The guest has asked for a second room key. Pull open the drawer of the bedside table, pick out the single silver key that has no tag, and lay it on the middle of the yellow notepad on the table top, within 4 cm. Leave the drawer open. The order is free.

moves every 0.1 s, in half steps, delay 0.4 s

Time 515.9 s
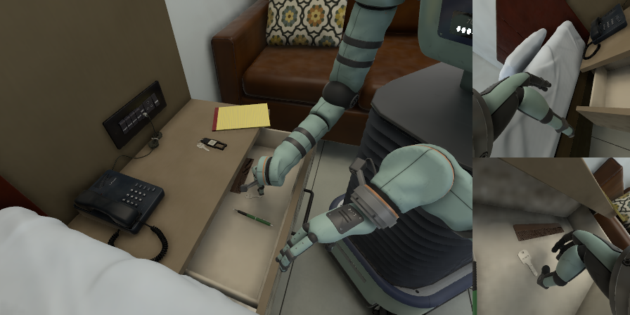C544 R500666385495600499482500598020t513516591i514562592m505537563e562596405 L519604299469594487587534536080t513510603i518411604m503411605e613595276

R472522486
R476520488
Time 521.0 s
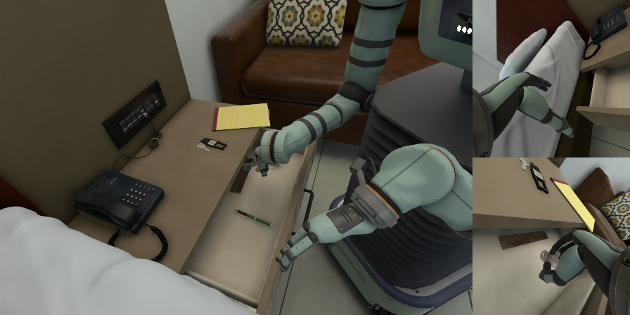C544 R505644388496600499482501598009t514524591i516553592m505538553e572597405 L519604299469594487587534536080t513510603i518411604m503411605e613595275

R473462599502500498500e480494552
R469470600e475490557
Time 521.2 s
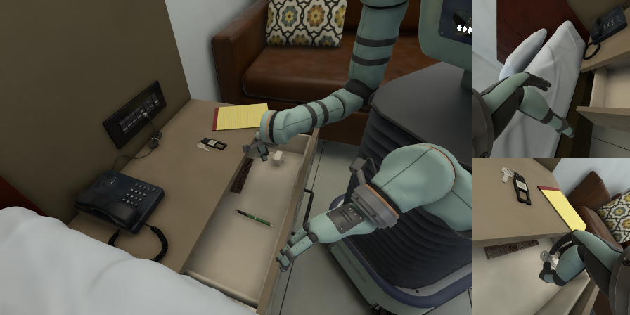C544 R505636396497600499482501598009t514524591i516553592m505538553e576597408 L519604299469594487587534536080t513510603i518411604m503411605e613595275

R465478601e469486562
R463488599502500500500e466482566
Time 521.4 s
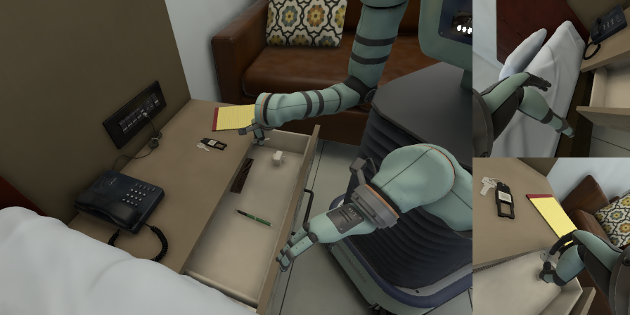C544 R503630406498600499482500598009t514524591i516553592m505538553e577597412 L519604299469594487587534536080t513510603i518411604m503411605e613595275

R461498589502500498500e466478564
R466506578e469474558
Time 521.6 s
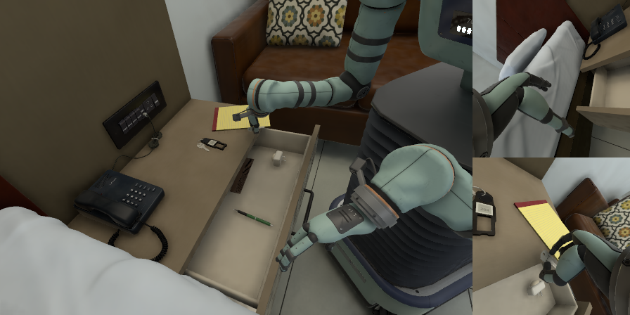C544 R499627417499600499482500598009t514524591i516553592m505538553e575596417 L519604299469594487587534536080t513510603i518411604m503411605e613595275

R475514559e477478546
R484518537
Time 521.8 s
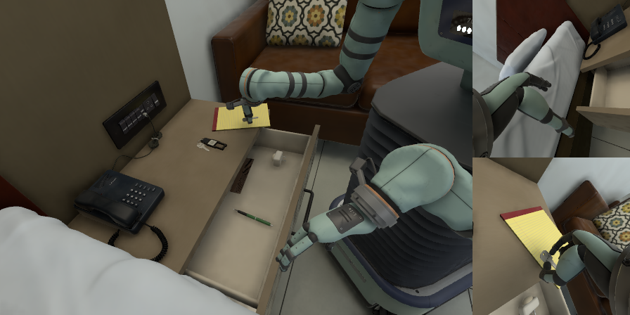C544 R495625428499600499482500598009t514524591i516553592m505538553e572595424 L519604299469594487587534536080t513510603i518411604m503411605e613595275

R491512518
hold
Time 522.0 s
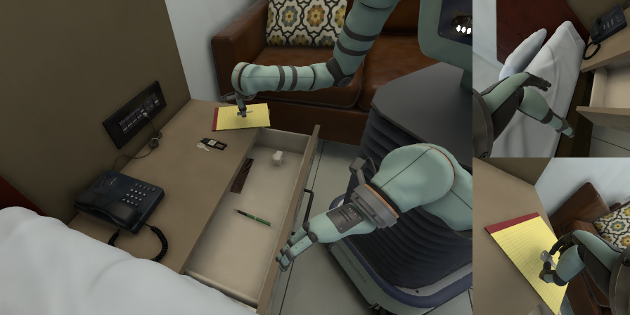C544 R490626437500600500482500598009t514524591i516553592m505538553e568592431 L519604299469594487587534536080t513510603i518411604m503411605e613595275

hold
hold
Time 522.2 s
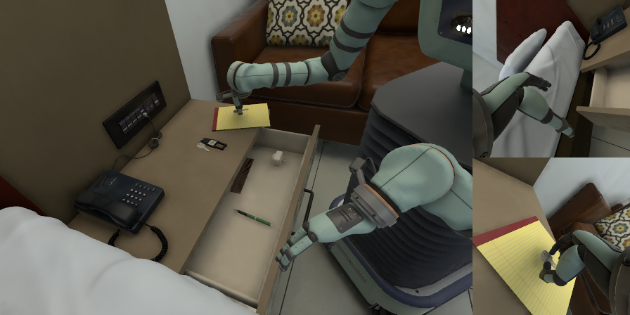C544 R487628443500600500482500598009t514524591i516553592m505538553e565590436 L519604299469594487587534536080t513510603i518411604m503411605e613595275

hold
hold
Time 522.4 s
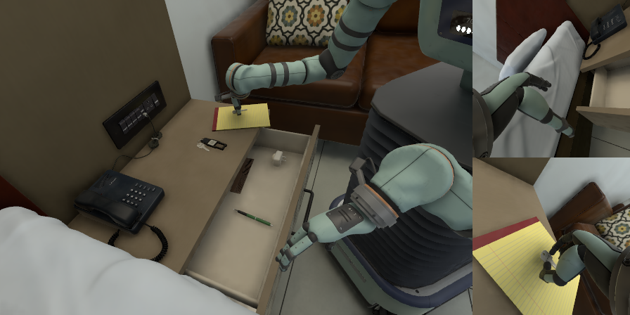C544 R486629445500600500482500598009t514524591i516553592m505538553e564589438 L519604299469594487587534536080t513510603i518411604m503411605e613595275

R502496498
R501494496
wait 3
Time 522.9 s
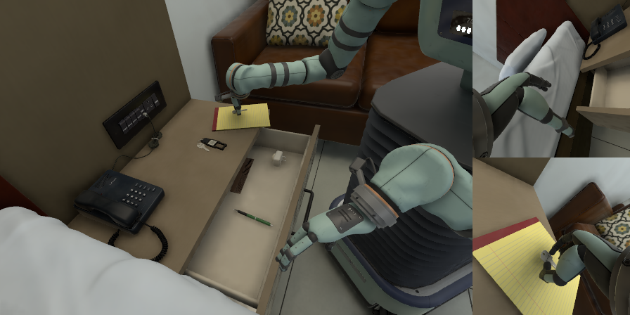C544 R486629444500600500482500598009t514524591i516553592m505538553e564589438 L519604299469594487587534536080t513510603i518411604m503411605e613595275

R502512500
R502526500
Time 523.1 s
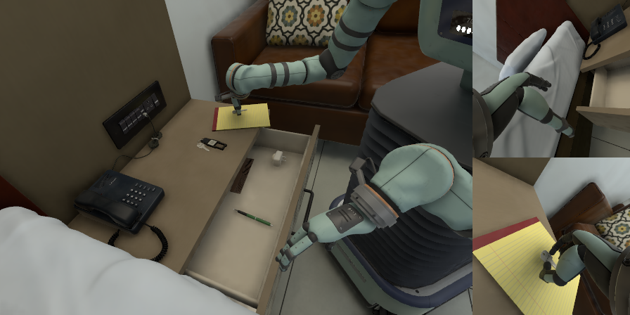C544 R486629444500600500482500598009t514524591i516553592m505538553e564589438 L519604299469594487587534536080t513510603i518411604m503411605e613595275

R502526500
R502516500
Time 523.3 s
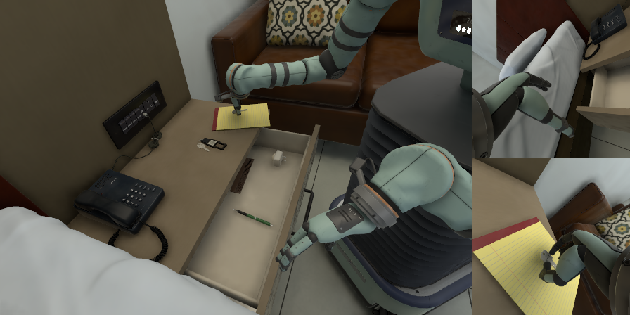C544 R486629444500600500482500598009t514524591i516553592m505538553e564589438 L519604299469594487587534536080t513510603i518411604m503411605e613595275

R502506500
hold
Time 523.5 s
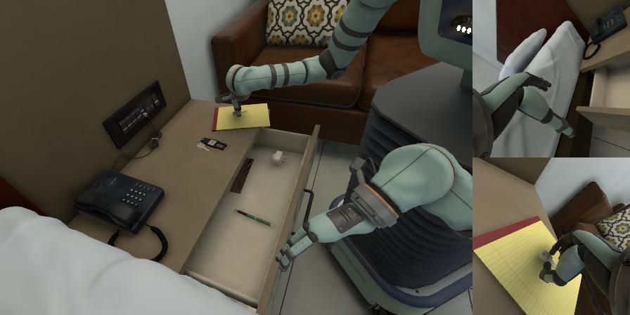C544 R486631444500600500482500598009t514524591i516553592m505538553e564589438 L519604299469594487587534536080t513510603i518411604m503411605e613595275

hold
Rt501503499i500497499
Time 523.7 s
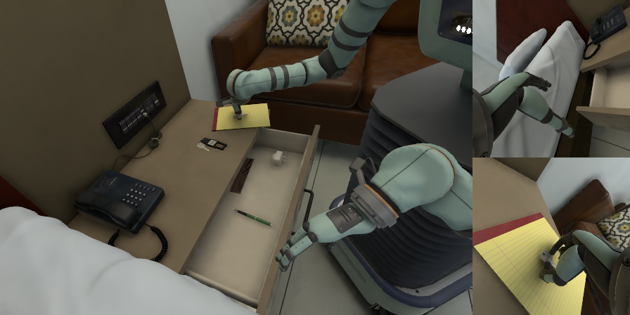C544 R486634444500600500482500598009t514524591i516553592m505538553e564589438 L519604299469594487587534536080t513510603i518411604m503411605e613595275

Rt499500500i500499500
Rt500499500i500501500
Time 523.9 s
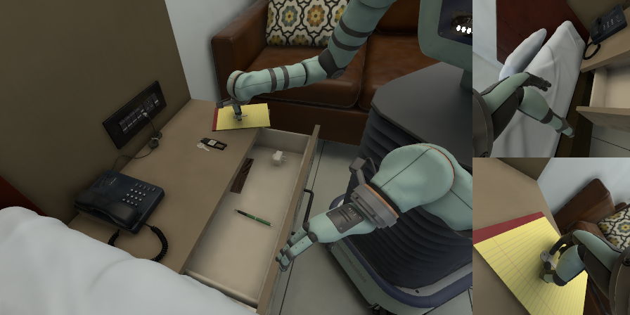C544 R486635444500600500482500598009t514524591i516553592m505538553e564589439 L519604299469594487587534536080t513510603i518411604m503411605e613595275

Rt500498500i500502500
Rt500497500i500503500
Rt500496500i500505500m500500501
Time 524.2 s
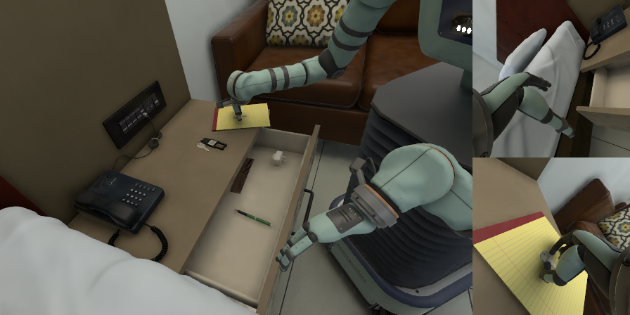C544 R486635444500600500482500598009t514524591i516553592m505538553e564589439 L519604299469594487587534536080t513510603i518411604m503411605e613595275

Rt500496500i499505500m500499504
Rm500498506
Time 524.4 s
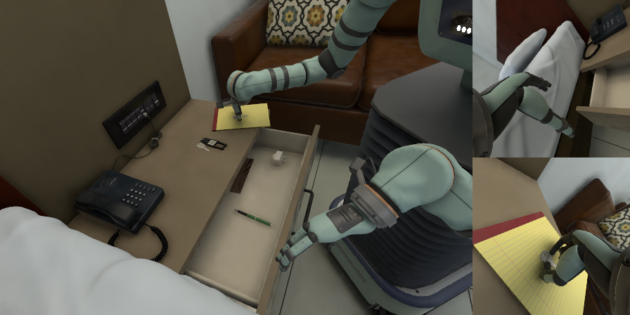C544 R486635444500600500482500598009t514524591i516553592m505538553e564589439 L519604299469594487587534536080t513510603i518411604m503411605e613595275

Rt500499500m500499506
Ri499501500m500500505
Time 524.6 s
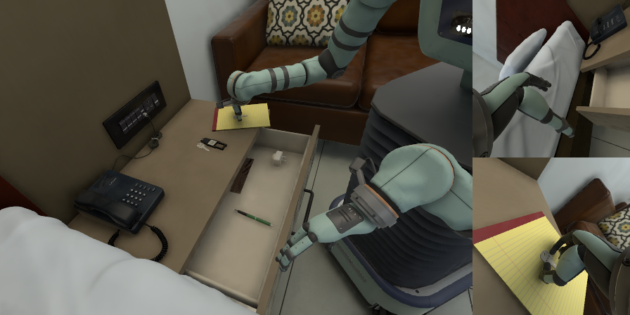C544 R487635444500600500482500598012t514522591i516554592m505538553e564589439 L519604299469594487587534536080t513510603i518411604m503411605e613595275

R502486500t500501500i499501500m500501504
R502464500e498500498
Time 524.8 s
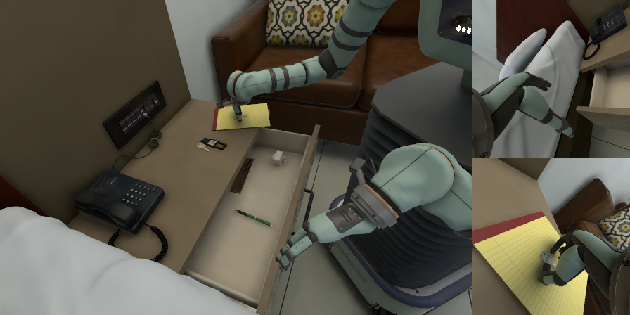C544 R487635444500600500482500598015t514520591i516557592m505537554e564589438 L519604299469594487587534536080t513510603i518411604m503411605e613595275

R506448501e500502498
R514444502e507504493
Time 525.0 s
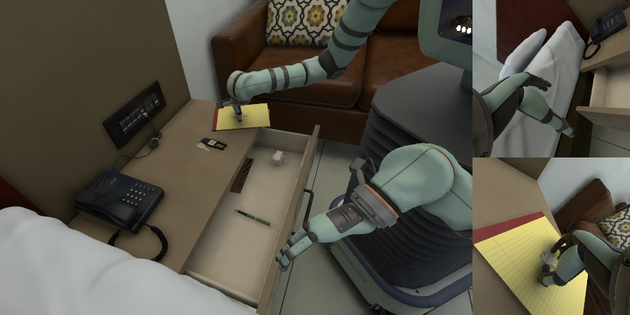C544 R487635444500600500482500598017t514518591i515559591m505536558e564589439 L519604299469594487587534536080t513510603i518411604m503411605e613595275

R529448502e520506489
R549452504e537506490
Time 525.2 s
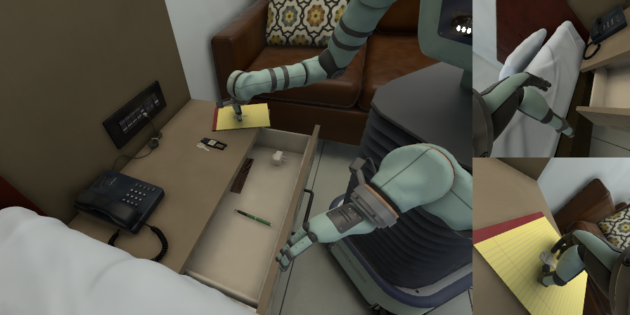C544 R487635444500600500482500598017t514518591i515559591m505536560e564589438 L519604299469594487587534536080t513510603i518411604m503411605e613595275

R568456506e556506493
R582460507e568504493
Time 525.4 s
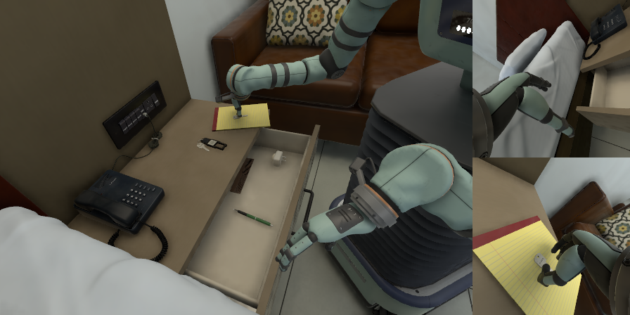C544 R487629444500600500482500598017t514519591i514560591m505537562e565589438 L519604299469594487587534536080t513510603i518411604m503411605e613595275

R586464509e574498492
R584466509e574492492
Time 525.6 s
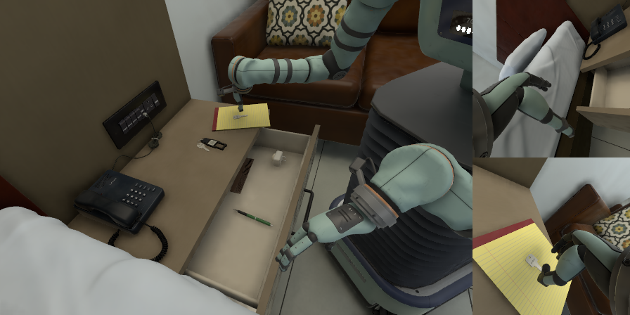C544 R490623444500600500482500598017t514519591i514560591m505537562e567589437 L518604299469594487587534536080t513510603i518411604m503411605e613594275

R574470507e564490496
R557478505e548492496
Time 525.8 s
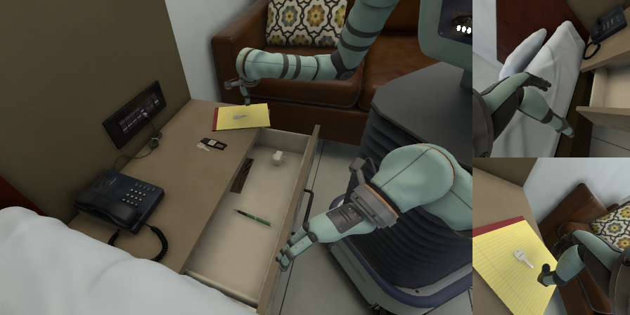C544 R497619445499600500482500598017t514519591i514560591m505537562e574590437 L519604299469594487587534536080t513510603i518411604m503411605e613595275

R535486505e528494496
R516492501e510498496
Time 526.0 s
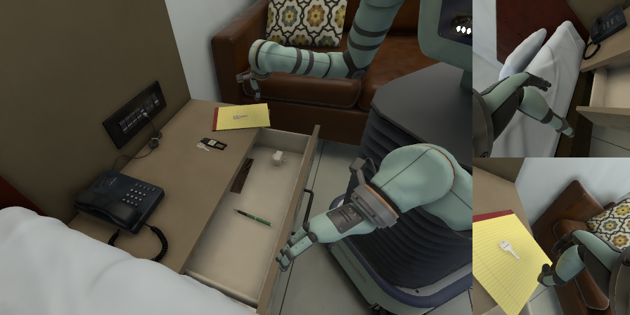C544 R506615446499600500482500598017t514519591i514560591m505537562e582590437 L519604299469594487587534536080t513510603i518411604m503411605e613595275

hold
hold
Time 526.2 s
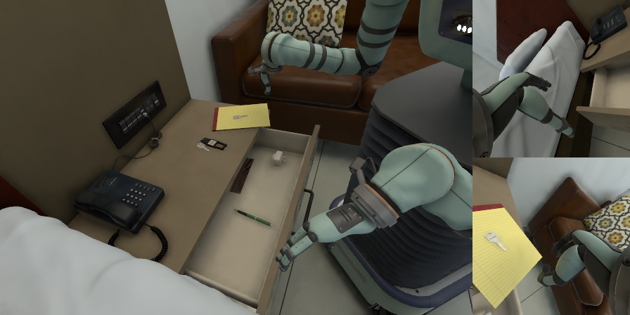C544 R514612447499600500482500598017t514519591i514560591m505537562e590588437 L519604299469594487587534536080t513510603i518411604m503411605e613595275

hold
hold
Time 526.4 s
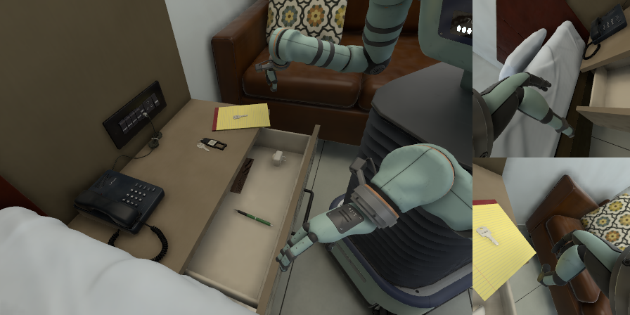C544 R518610448499600500482500598017t514519591i514560591m505537562e594587437 L519604299469594487587534536080t513510603i518411604m503411605e613595275

hold
hold
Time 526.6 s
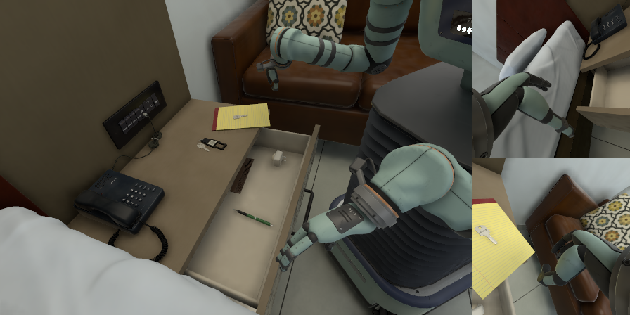C544 R519610448500600500482500598017t514519591i514560591m505537562e594587437 L519604299469594487587534536080t513510603i518411604m503411605e613595275

hold
hold
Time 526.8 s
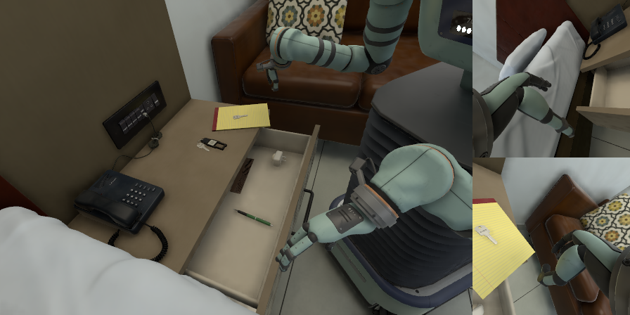C544 R519610448500600500482500598017t514519591i514560591m505537562e594587437 L519604299469594487587534536080t513510603i518411604m503411605e613595275

hold
hold
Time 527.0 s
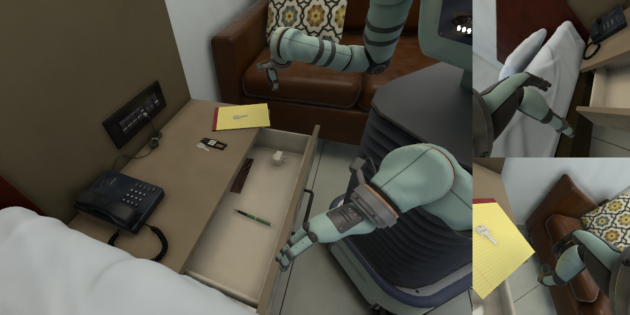C544 R519610448500600500482500598017t514519591i514560591m505537562e594587437 L519604299469594487587534536080t513510603i518411604m503411605e613595275

hold
hold
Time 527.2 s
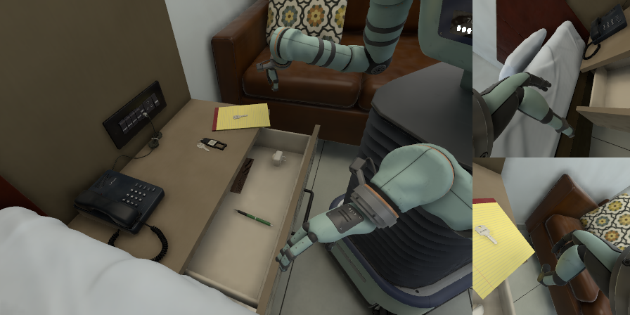C544 R519610448500600500482500598017t514519591i514560591m505537562e594587437 L519604299469594487587534536080t513510603i518411604m503411605e613595275

done
